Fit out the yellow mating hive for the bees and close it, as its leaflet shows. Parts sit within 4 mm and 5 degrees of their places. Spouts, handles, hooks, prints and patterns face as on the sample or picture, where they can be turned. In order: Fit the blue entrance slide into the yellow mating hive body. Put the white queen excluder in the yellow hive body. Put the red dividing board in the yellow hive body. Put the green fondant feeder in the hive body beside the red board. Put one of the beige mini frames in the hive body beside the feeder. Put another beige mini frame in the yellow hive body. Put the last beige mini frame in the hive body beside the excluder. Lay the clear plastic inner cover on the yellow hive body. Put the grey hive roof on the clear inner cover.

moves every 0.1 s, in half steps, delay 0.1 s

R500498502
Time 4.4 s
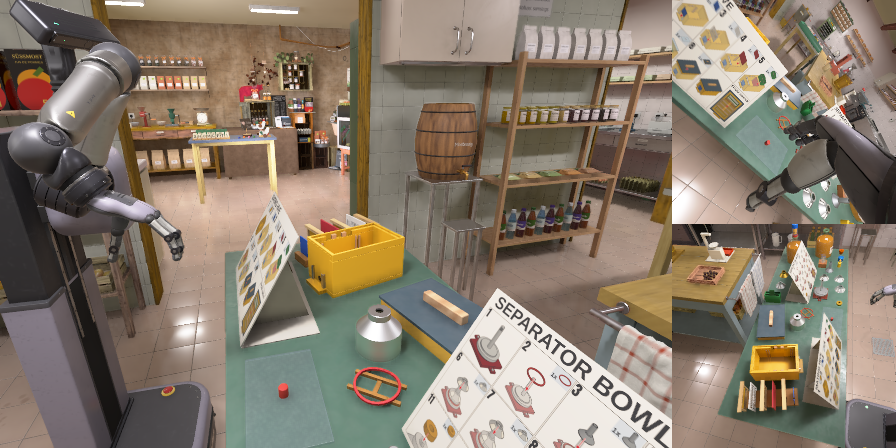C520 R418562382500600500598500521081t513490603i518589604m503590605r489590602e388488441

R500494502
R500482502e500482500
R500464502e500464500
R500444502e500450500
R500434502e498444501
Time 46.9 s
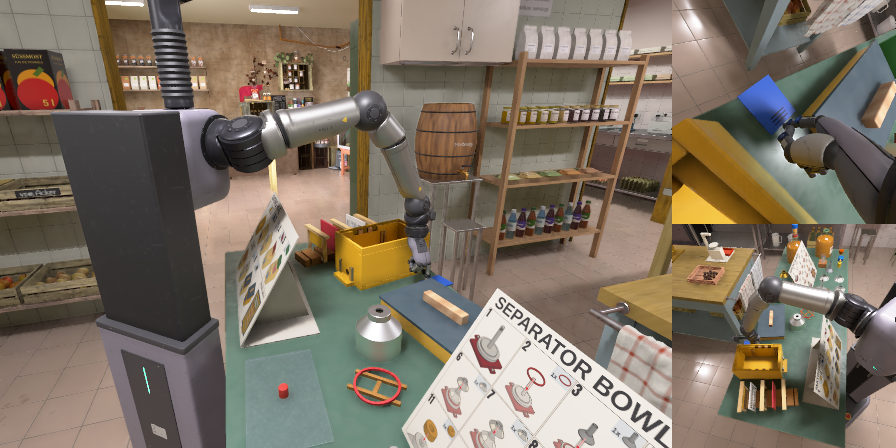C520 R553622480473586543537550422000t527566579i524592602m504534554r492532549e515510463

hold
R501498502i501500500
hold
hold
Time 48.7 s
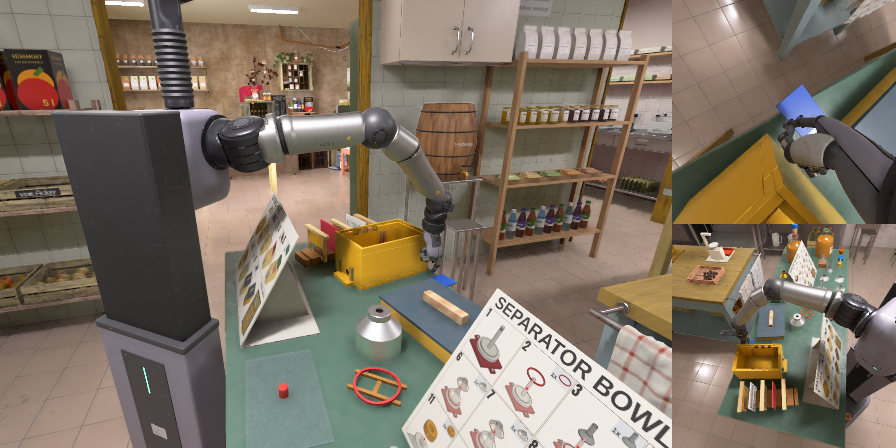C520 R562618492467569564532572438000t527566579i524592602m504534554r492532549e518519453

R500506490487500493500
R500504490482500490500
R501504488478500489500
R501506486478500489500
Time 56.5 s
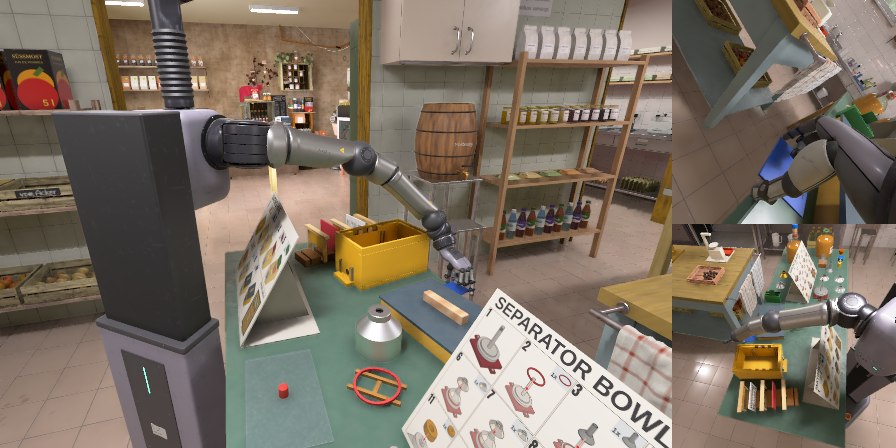C520 R583629468502600500554499416047t513498604i513580606m505537563r492534556e510539474

Rt500512500i500490499
Rt499500500i500499500m500500499r500500499
Rt500502500i500497501m500500498r500500498
Rm500500497r500500497
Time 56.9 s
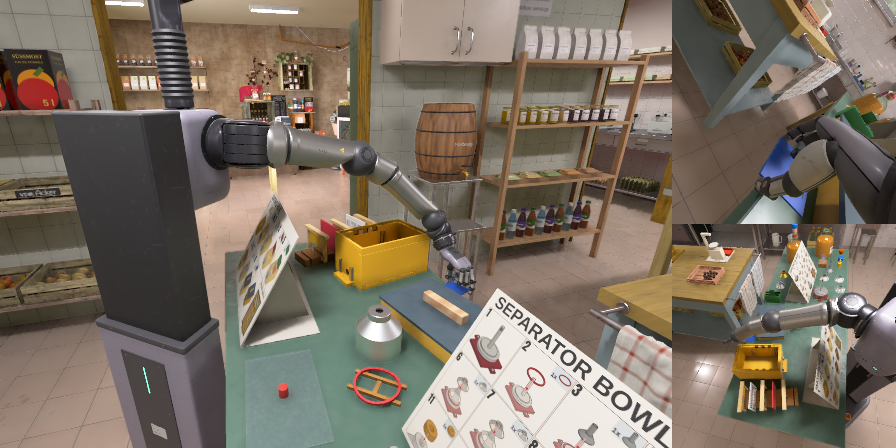C520 R583629468502600500554499416039t512505604i513575605m505537562r492534555e510539474

Rt501505500i500494500m500500497
Rm500500497r500500498
Rt500505500r500501498
hold
Rm500500499
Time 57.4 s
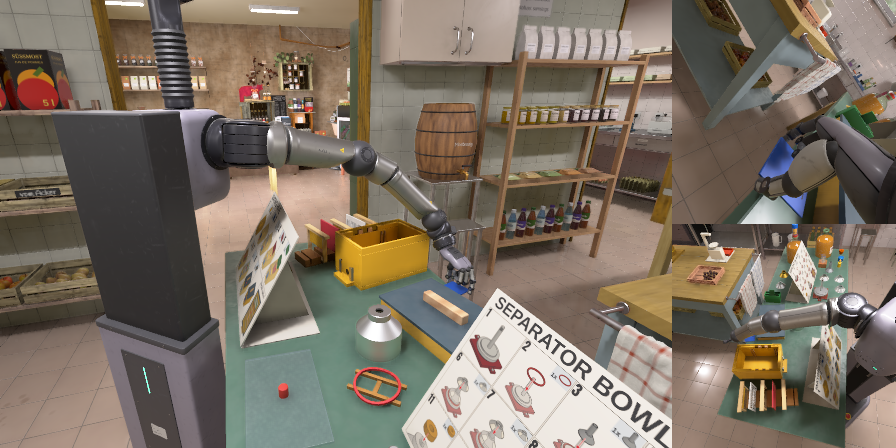C520 R583629468502600500554499416038t513505604i513574605m505537558r492534552e510539474

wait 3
R496490499
R493484496
R491478496
R489478495
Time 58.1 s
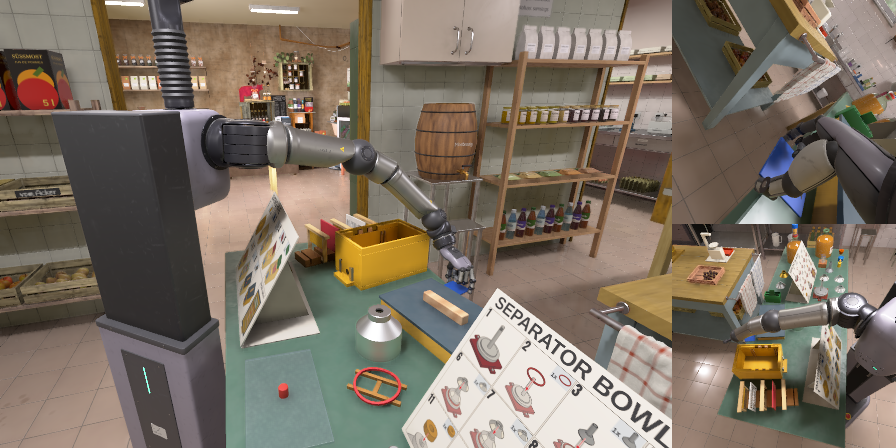C520 R583628468502600500554499416038t513505604i513574605m505537557r492535551e511538475

R491482496
hold
R497494497
hold
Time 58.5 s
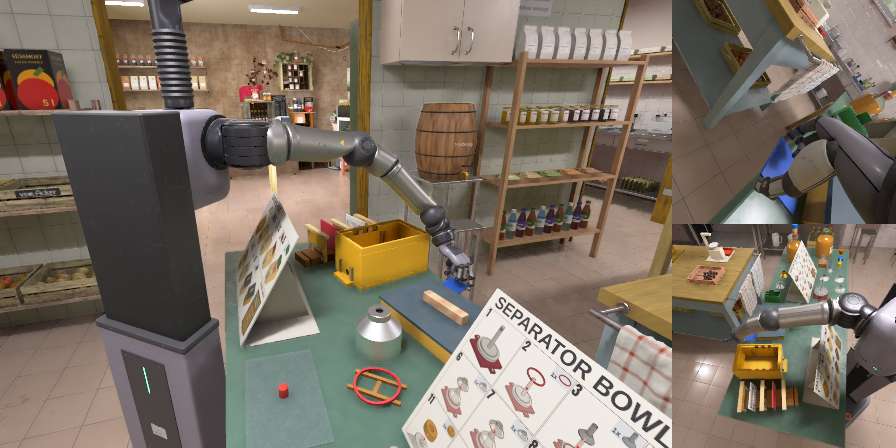C520 R582626468502600500554499416038t513505604i513574605m505537557r492535551e511533476

hold
R495484497500502498500
R489472493
R484462490500504500500
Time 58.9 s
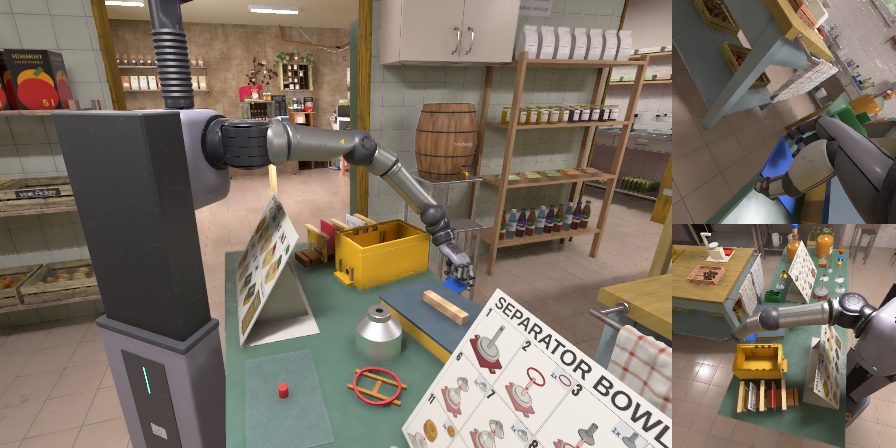C520 R582625467502600500554499416038t513505604i513574605m505537557r492535551e511533476

R481458485500504500500
R477460484500504500500e500446502
R473462482500504500500
R470466481500506500500
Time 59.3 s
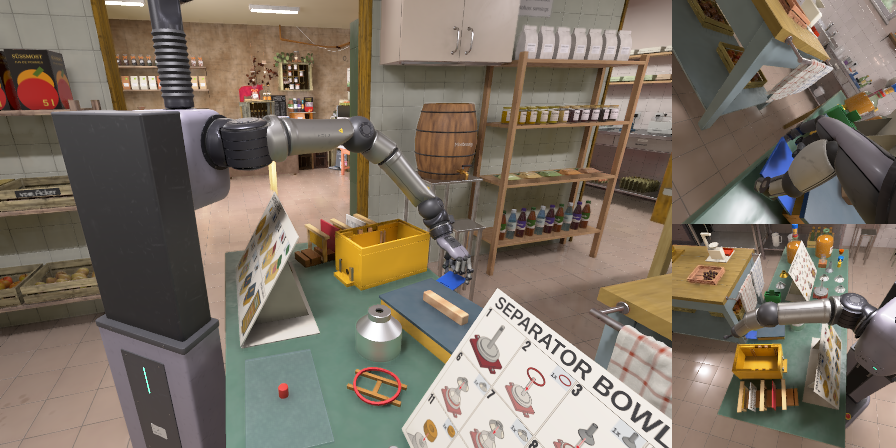C520 R579619465502600500552499415038t513505604i513574605m505537557r492535551e510525478

R468470480
R466476480500506500500
R466480480
R475486484
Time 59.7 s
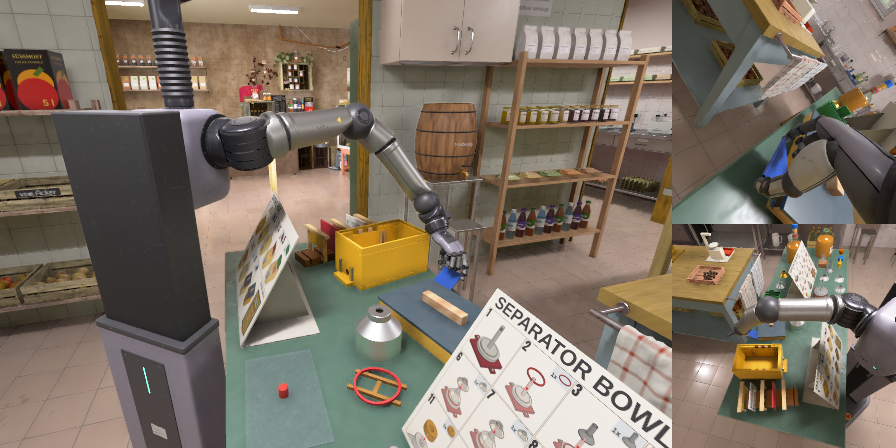C520 R574615462502600500550499413038t513505604i513574605m505537557r492535551e509517479

hold
R493496496
hold
hold
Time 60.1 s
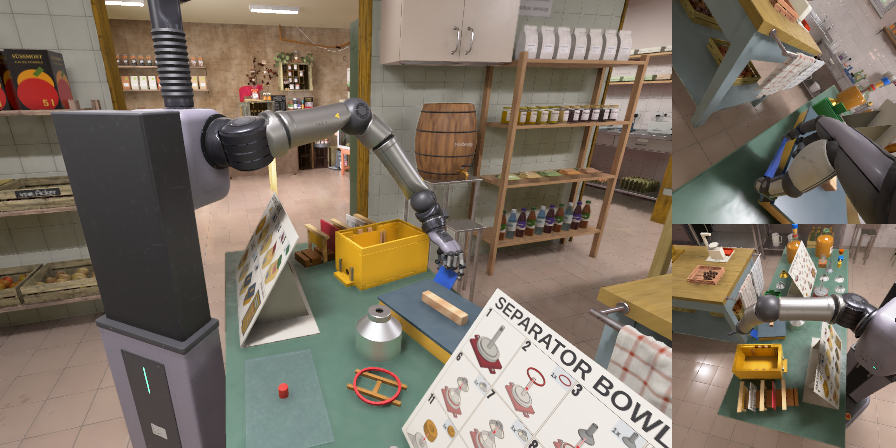C520 R572614461502600500549499413038t513505604i513574605m505537557r492535551e508514480

hold
R493492496
R485488492
R479486491
R478486489
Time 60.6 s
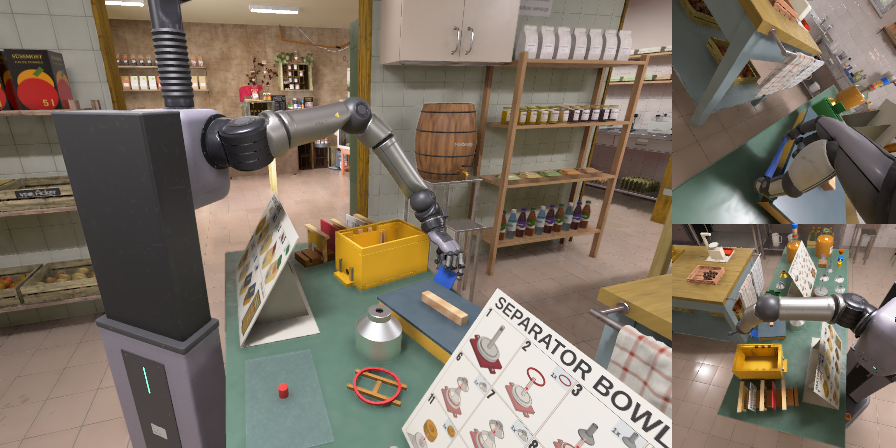C520 R571613460502600500549499413038t513505604i513574605m505537557r492535551e507513480

R478486489
R478488489
hold
hold
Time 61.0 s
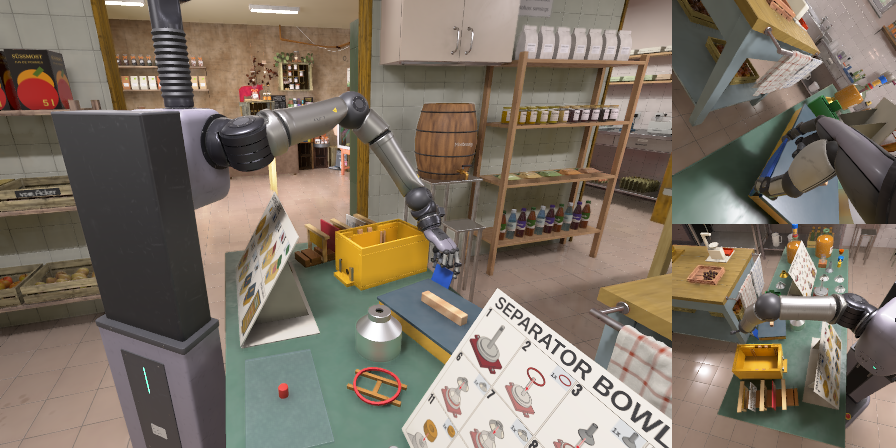C520 R568611458502600500549499413038t513505604i513574605m505537557r492535551e506510482

hold
hold
R500488502503502495500t499506500i501494500r500500499
R503476503507502489500t499507500m500500499
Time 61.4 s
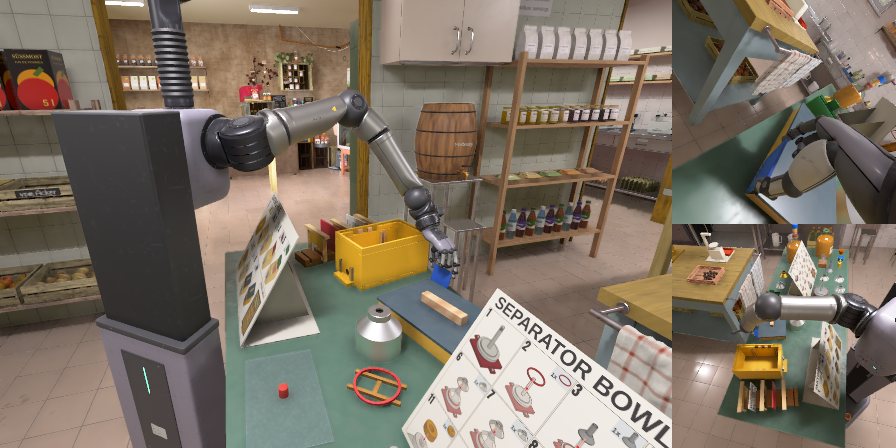C520 R567611458502600500549499413038t513505604i513574605m505537557r492535551e505509482

R501460502510504482500i500493500m500500498r500500498
R500448500514504476500t500508500
R496438499515504471500
R494432499517504471500
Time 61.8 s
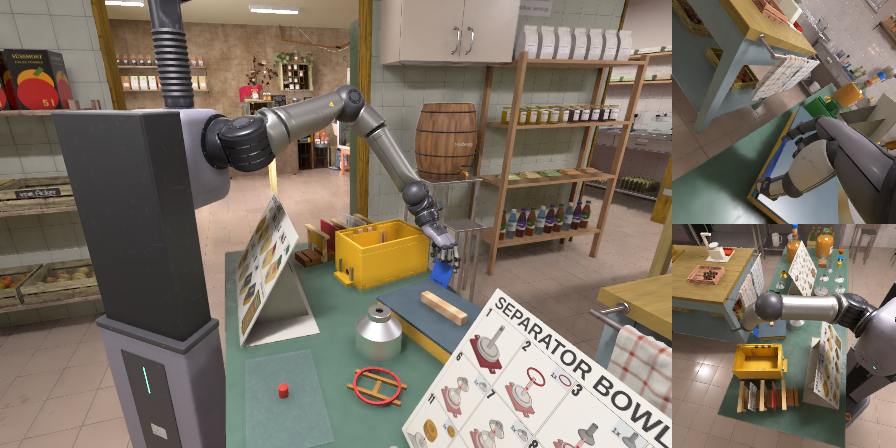C520 R568606458510599505548499412038t512505604i513574605m505537556r492535550e503506484

R493424496514504475500
R493422496510504482500
R493426494
R495436497
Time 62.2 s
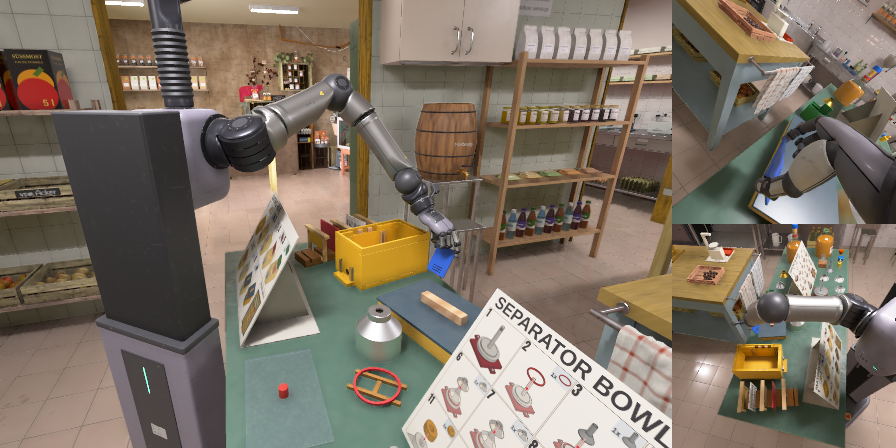C520 R568595458525596512546500411038t512505604i513574605m505537556r492535549e496499488

R495456497
hold
hold
hold
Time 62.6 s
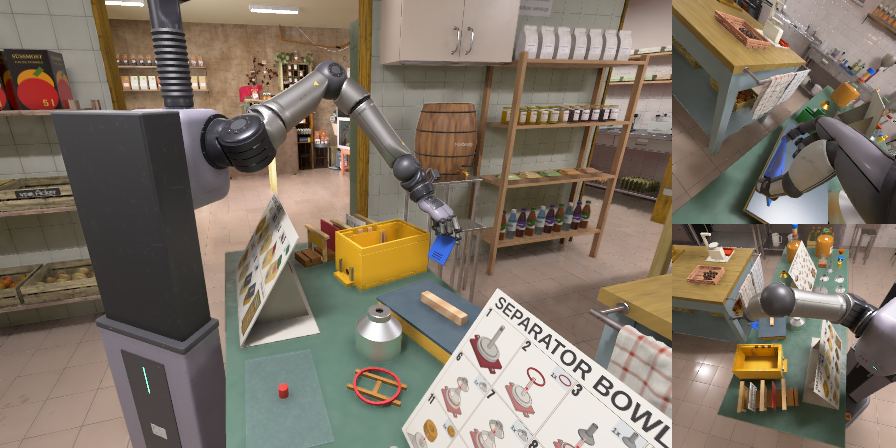C520 R567587458527596513545500411038t512505604i513574605m505537556r492535549e493492487

hold
R498504500504500493500
R498514500508498485500
R496528499514496476500
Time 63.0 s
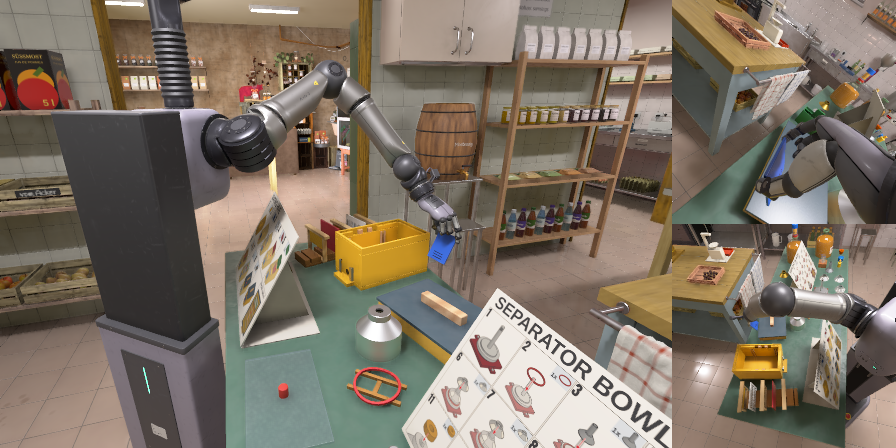C520 R567587458527595514545500411038t512505604i513574605m505537556r492535549e493492487

R496538499518494467500
R494548499521492462500e465628578
R494554499524492458500
R492560498524492460500
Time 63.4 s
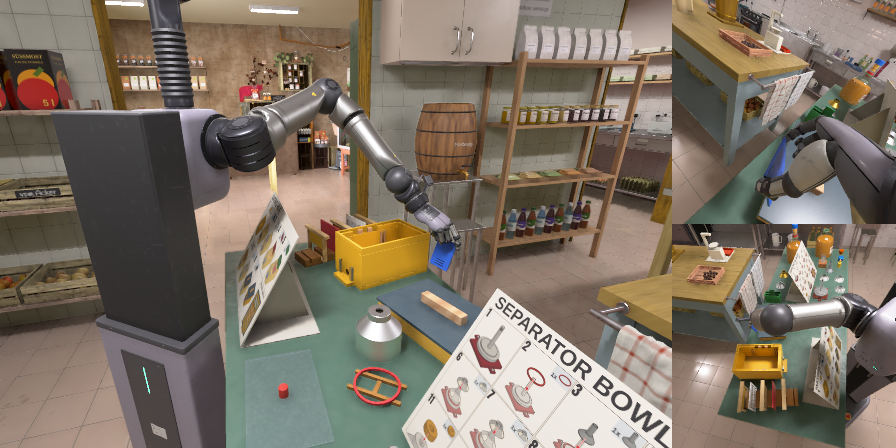C520 R568592458541588522547500412038t512505604i513574605m505537556r492535549e489505497

R492566498521494464500
R493568496515494473500t502507500m500501499
R493568496511496480500
R493562496507498487500
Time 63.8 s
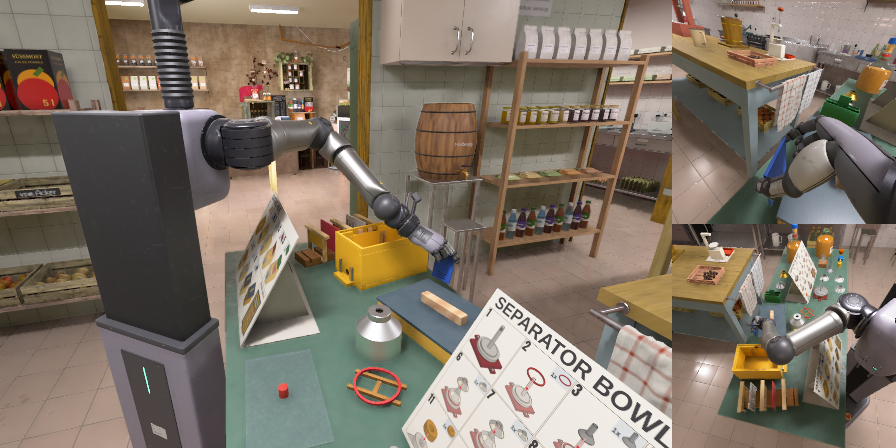C520 R567602458557575533550500414038t512505604i513574605m505537555r492535549e484529504

R493554496506500491500e483574494
R494538499
hold
Rt499507500
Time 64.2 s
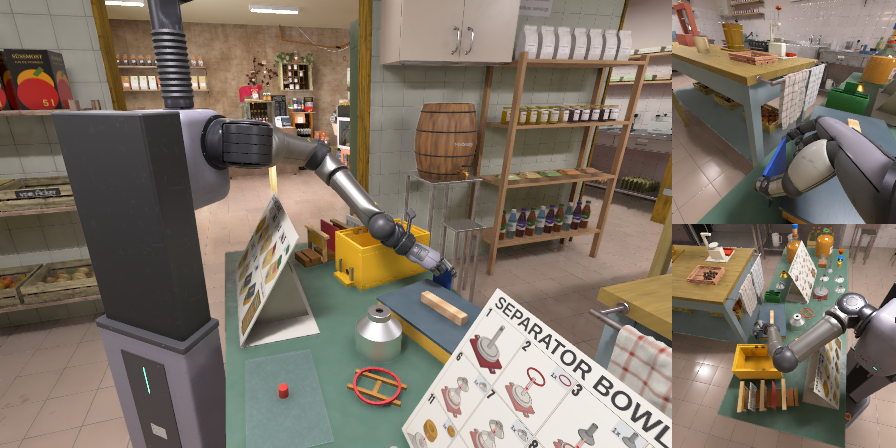C520 R567611457561570536551500414038t513505604i513574605m505538555r492535549e481542504

hold
hold
hold
R498504500498500501500
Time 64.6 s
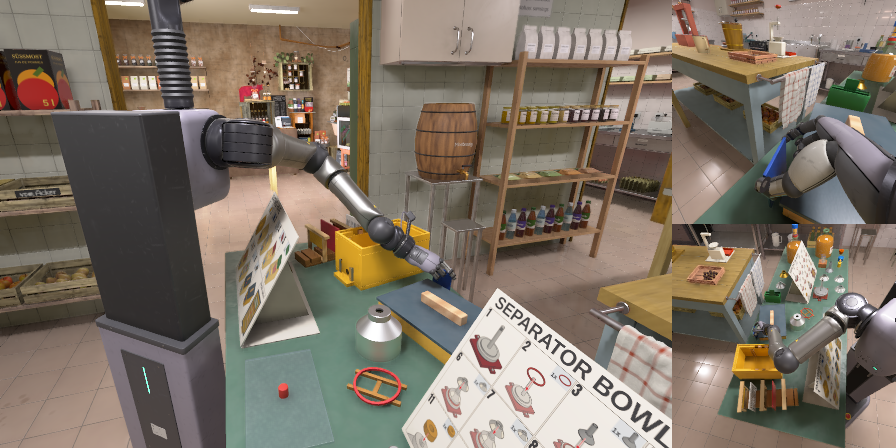C520 R567612458561570537551500414038t512505604i513574605m505538555r492535549e481543504

R496508499
R495508497497500503500
R493502496497500503500
R493498496494500509500
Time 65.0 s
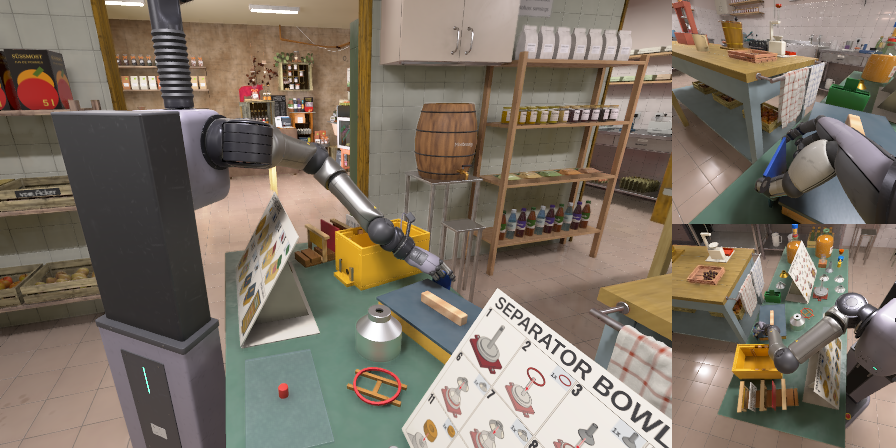C520 R566613457560571536551500414038t512505604i513574605m505538555r492535549e481544503

R491496496491500514500
R489496493490500518500
R487496493489500520500
R487498493487500520500
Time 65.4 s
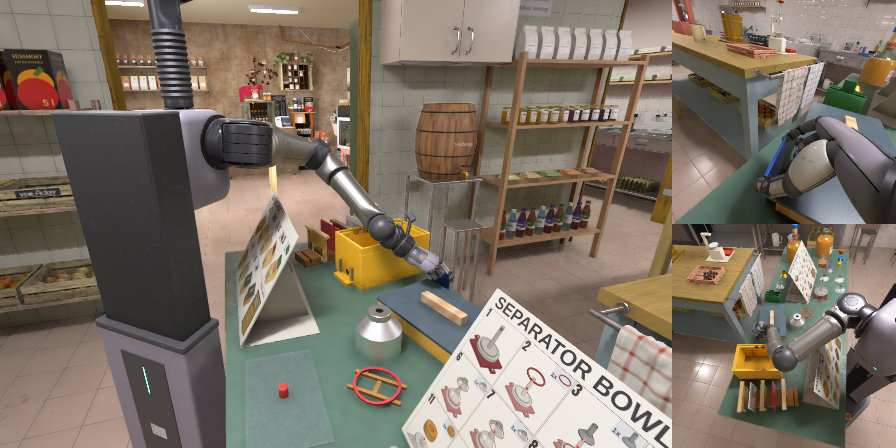C520 R565613457556576533551500414038t512505604i513574605m505538555r492535549e482540504

R487498495487500520500
R489498493487500520500
R489498495489500520500
hold
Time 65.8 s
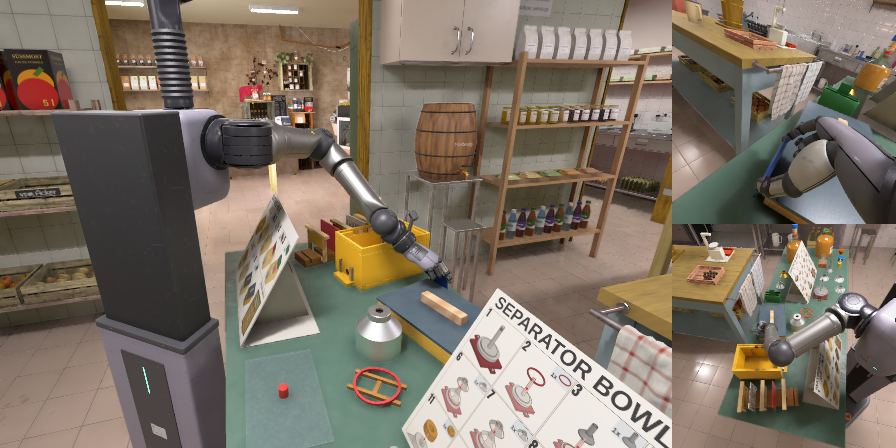C520 R563614455547584527551499414038t512505604i513574605m505538555r492535549e486533503

hold
hold
R498498500
hold
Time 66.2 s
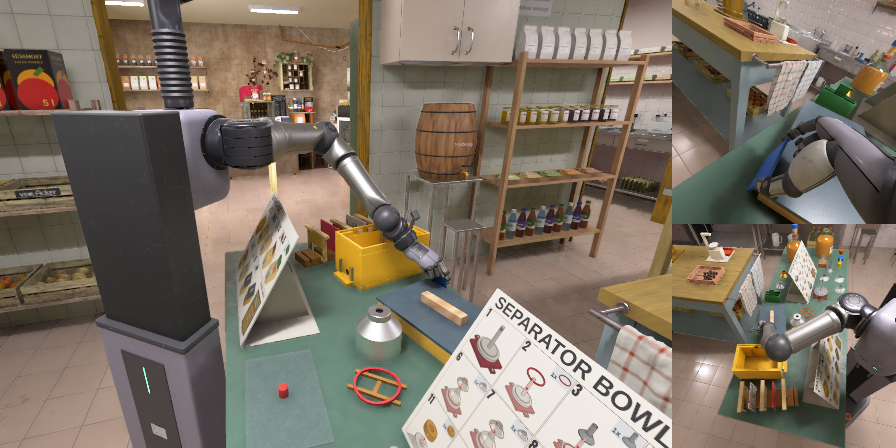C520 R562614455542587525551500414038t512505604i513574605m505538555r492535549e488529502

hold
Rt500504500i500497500
Rt501500500i500500501
Rt500498500i500501500
Rt500497500i500502500
Rt500496500i500504499
Rt500496500i500504500
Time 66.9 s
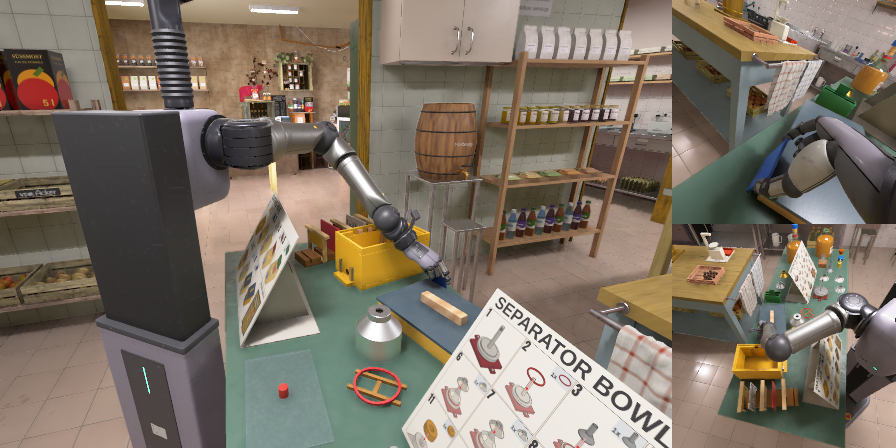C520 R562614455542587525551500414041t513503604i513576605m505538555r492535549e488529502

Rm500499503r500499503
Rt500499500m500500505r500499504
Ri500499500m500500505r500499505
Rm500500504
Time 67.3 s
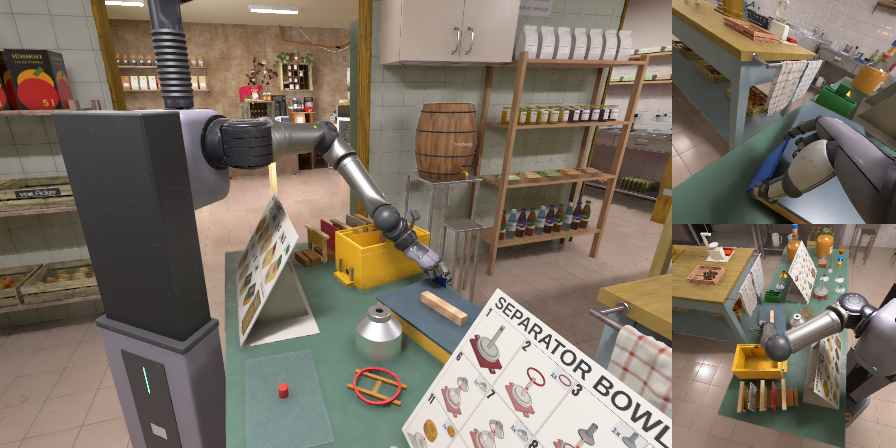C520 R562614455542587525551500414047t513499604i513580605m505537557r492534552e488529502

Rm500499503
Rr500500501
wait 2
R496498499498500501500
R494498499495500503500t500505500i500495500
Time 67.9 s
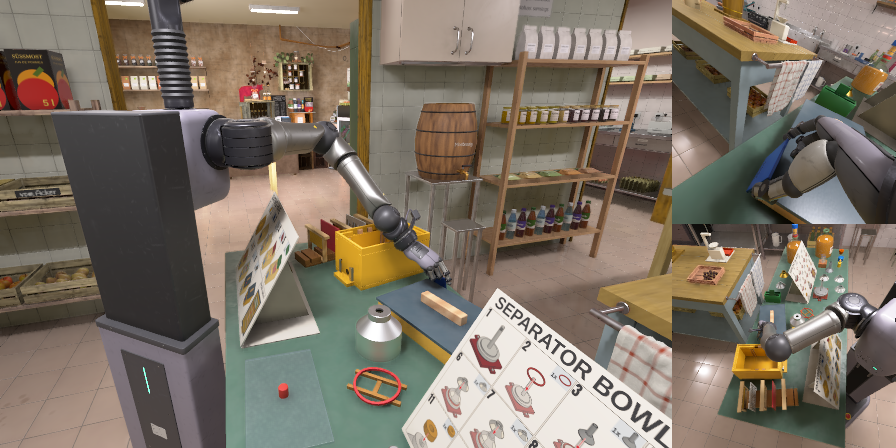C520 R562614455542587525551500414046t513499604i513579605m505536562r492533555e488529502

Rt500513500i500487500
R496498499
Rt500503500i500496500
Rt501505500i501494500m500500498r500500498
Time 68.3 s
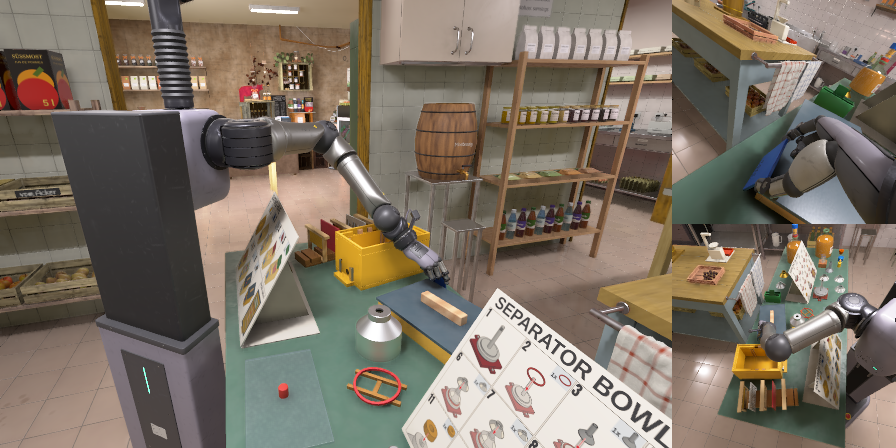C520 R562614455540588523551499414038t512505604i512574605m505536562r492533555e488529502

Rm500500497
Rt500508500i500492500r500500497
Rm500500497
hold
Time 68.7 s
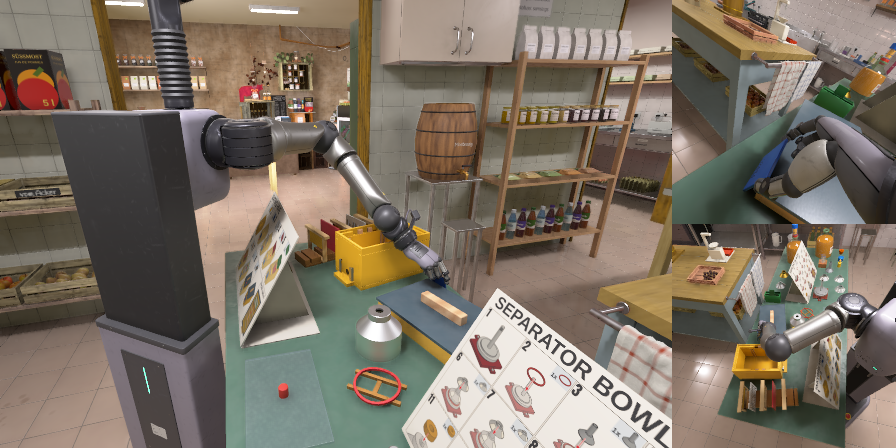C520 R562614455540589523551499414038t513504604i512573605m505536559r492534553e488529502

Rm500500497r500500498
hold
hold
R503490503497500503500i501493500m500501499r500501499
R511482507496500509500
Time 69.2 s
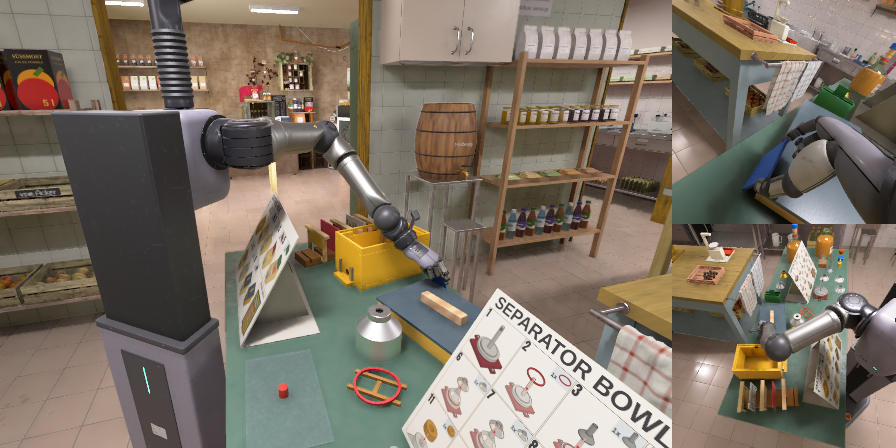C520 R562614455540589523551499414038t512504604i512573605m505536556r492534550e488529502

R517470508492500515500
R516460510492500519500r500501499
R513448507490500518500
R507438506490500518500
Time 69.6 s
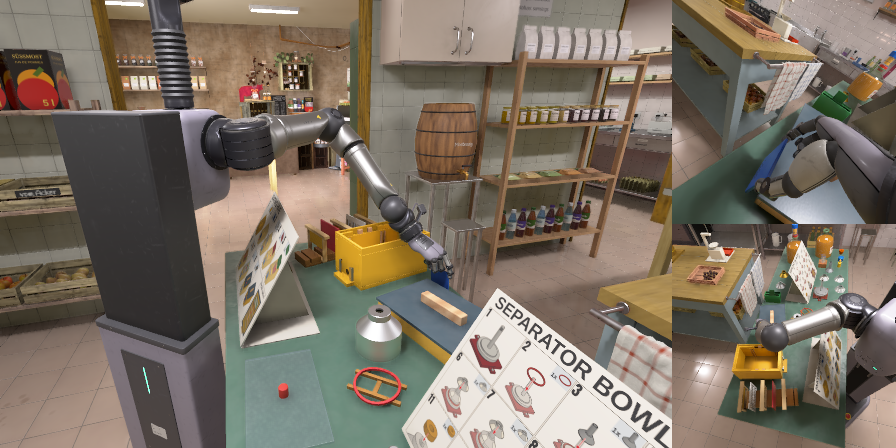C520 R564609456533592519551500414038t512504604i512573605m505537555r492535549e492520499

R501428502490500516500
R498422500493500513500
R493418496494500509500
R487414493497500505500
